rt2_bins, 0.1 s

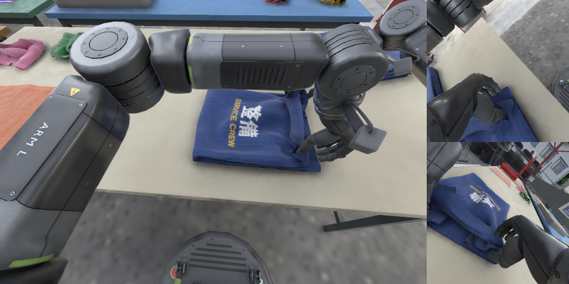R 595 -209 844, 1 18 -98, 0 98 18, 40, tips 15 20 124, 21 74 126, 4 76 127, -14 76 123, -30 78 111. L 396 -202 844, 0 24 -97, 0 97 24, 42, tips 15 -20 125, 22 -78 126, 4 -78 126, -13 -78 122, -29 -80 110. Base. Head 5 44. Camera 193 5 1192, 53 6 -85, 8 -100 -2

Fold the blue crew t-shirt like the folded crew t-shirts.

0 128 125 128 123 128 128 90 128 129 128 127 127 128 128 128 128 128 128 128 128 130 127 128 125 128 121 128 128 90 128 126 128 128 130 128 128 130 128 128 125 128 129 126 128 128 128 128 128 128
